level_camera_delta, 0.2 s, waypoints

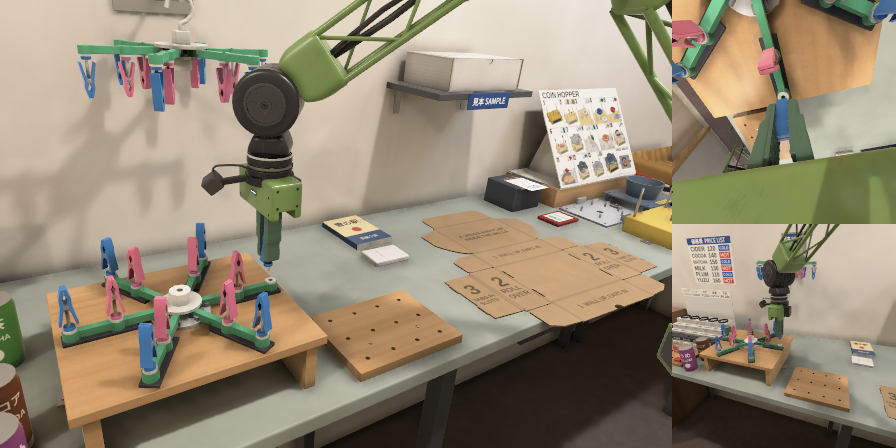R -81 353 667, 0 100 0, -55 0 84, 12. Base. Camera 497, 3 40 92, 100 -7 0

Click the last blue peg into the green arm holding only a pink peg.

R501502500500500500488 B500500500
